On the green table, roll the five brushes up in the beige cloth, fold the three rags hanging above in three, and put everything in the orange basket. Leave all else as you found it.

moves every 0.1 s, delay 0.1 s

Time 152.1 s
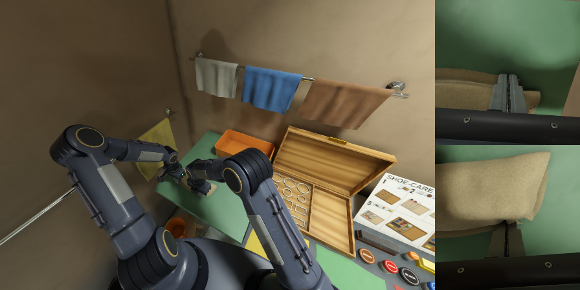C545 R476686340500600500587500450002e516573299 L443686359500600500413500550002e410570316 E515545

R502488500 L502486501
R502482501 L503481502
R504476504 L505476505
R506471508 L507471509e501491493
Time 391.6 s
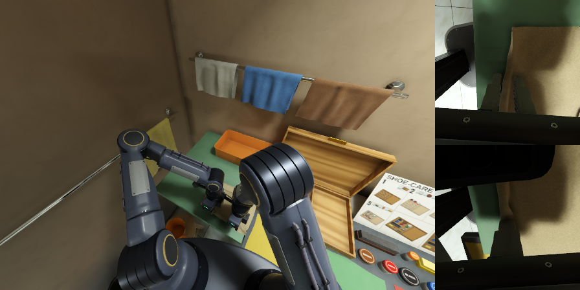C545 R517686302491599486549517585000e522555284 L492682318493599488549514586016e426592339 E515545

R497503491 L492492503502500499500
R497503491 L491493503502500499500
R497503491 L492493503502500499500
R497503491 L492492503502500499500
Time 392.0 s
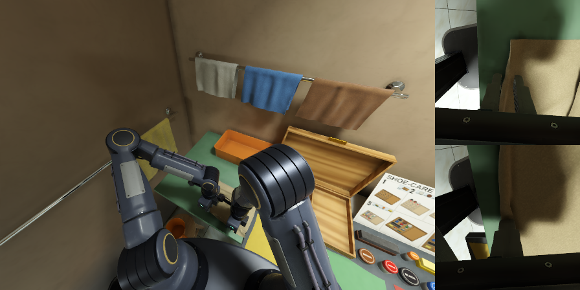C545 R516686300491599486549517585000e521554282 L488679320495599491550510586016e422588335 E515545

R497503491 L492492502502500499500
L495495501
L499498500501500500500
Le499504501
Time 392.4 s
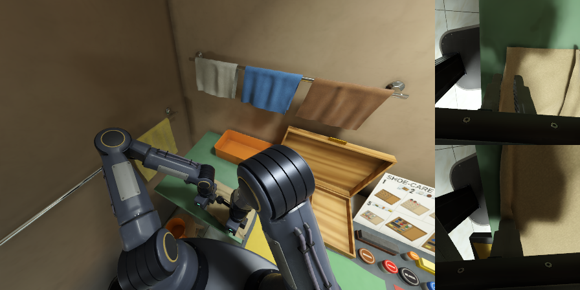C545 R515686298491599486549517585000e521554282 L485677321496600493550508586016e417585331 E515545

hold
hold
R501499497500500500507 L499502502501500500503
R502494497501500500510 L499504504502500499506
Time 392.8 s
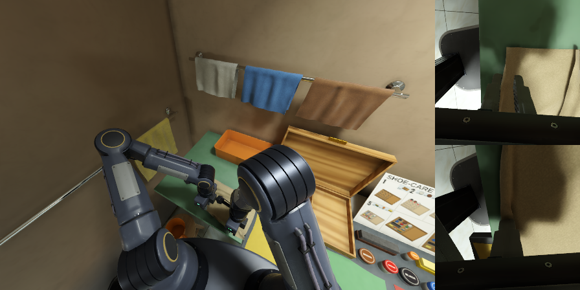C545 R515686298491599486549517585000e521554281 L485677321496600494550507586016e417586332 E515545

R502492499502500499500 L498505505
R503492499503500499514 L497506504502500499500
R508495497504500498500 L496507503502500499500
R513497495506500496509 L497508502502500498500
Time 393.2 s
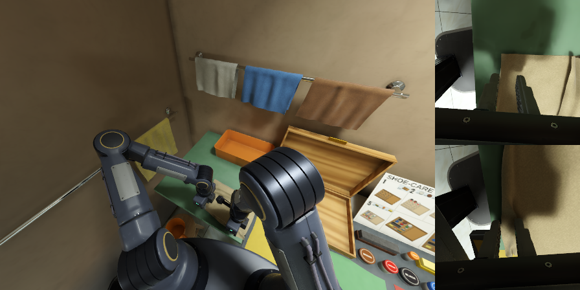C545 R516683298492599489549513586019e521551278 L484679323498600496550504587022e416587331 E515545

R515498494507500496500 L497509502503500498500
R514499494507500496500 L497508501
R510501496505500497500 L499506500
R506502497 L500504500
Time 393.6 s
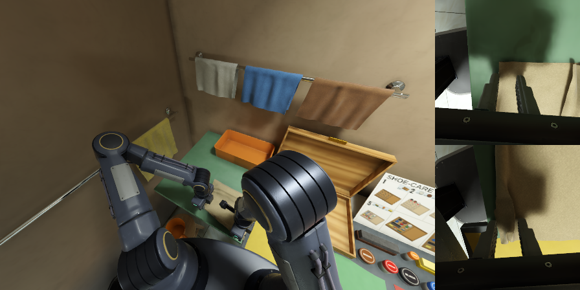C545 R522683296498600498550503587028e521549274 L483683325500600499550501587022e414588331 E515545

R503503498501500499500 L500502500
R502504499 L500501500501500500500
R501504498501500500500 L500502499
R501504499 L500503498
